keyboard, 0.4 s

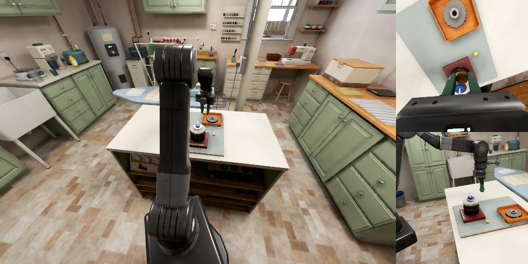R 45 465 702, 0 100 1, 90 0 -45, 27. Camera 669, 0 67 74, 100 0 0

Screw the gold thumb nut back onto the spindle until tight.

> a39 r12 s50 q9 x27
